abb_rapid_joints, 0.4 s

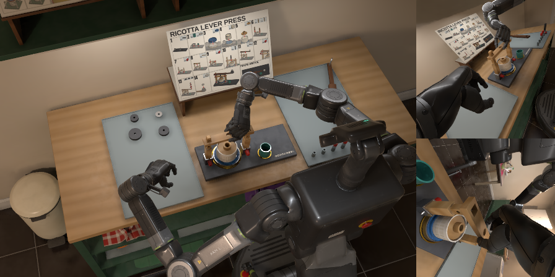R joints 75 -7 -80 44 124 -87 -146, 433 170 189, 1 65 -76, -100 2 0, 17, tips 16 24 124, 15 67 126, 7 45 63, -10 43 56, -22 42 51. L joints -15 55 35 99 105 -85 -40, 326 434 203, -2 -37 -93, -77 60 -23, 16, tips 15 -25 124, 15 -68 126, 6 -43 74, -10 -40 66, -22 -39 59. Torso joints 368. Base. Camera -404 583 1708, 48 -19 -86, -35 -94 1
T_ROB_R: MoveAbsJ [75.5,-6.5,-80.5,43.9,124.3,-87.1,-146.3], vmax, fine, tool0;
T_ROB_R: g_MoveTo 16.8;
T_ROB_R: Set_thumb [15.7,23.9,124.2];
T_ROB_R: Set_index [15.4,66.6,125.7];
T_ROB_R: Set_middle [6.9,44.6,62.8];
T_ROB_R: Set_ring [-9.8,42.9,56.0];
T_ROB_R: Set_little [-21.8,41.7,50.8];
T_ROB_L: MoveAbsJ [-15.4,54.7,35.4,98.7,105.1,-85.1,-40.3], vmax, fine, tool0;
T_ROB_L: g_MoveTo 15.7;
T_ROB_L: Set_thumb [15.4,-25.2,124.4];
T_ROB_L: Set_index [15.1,-68.5,125.5];
T_ROB_L: Set_middle [6.3,-43.3,74.3];
T_ROB_L: Set_ring [-9.8,-40.4,65.8];
T_ROB_L: Set_little [-21.7,-39.4,59.4];
Set_torso [368.1];
Set_base [0.0,0.0,0.0];

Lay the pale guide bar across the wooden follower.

T_ROB_R: MoveAbsJ [74.5,-7.0,-80.6,42.6,123.7,-87.0,-147.5], vmax, fine, tool0;
T_ROB_R: g_MoveTo 1.9;
T_ROB_R: Set_thumb [16.8,38.2,121.3];
T_ROB_R: Set_index [17.3,51.8,121.7];
T_ROB_R: Set_middle [6.9,44.4,63.0];
T_ROB_R: Set_ring [-10.7,42.6,55.6];
T_ROB_R: Set_little [-21.1,40.9,51.5];
T_ROB_L: g_MoveTo 15.5;
T_ROB_L: Set_thumb [15.6,-25.1,124.4];
T_ROB_L: Set_index [14.9,-67.9,125.5];
T_ROB_L: Set_middle [6.2,-43.4,74.6];
T_ROB_L: Set_ring [-9.9,-40.5,65.8];
T_ROB_L: Set_little [-21.5,-39.4,59.5];
Set_base [0.0,0.1,0.0];
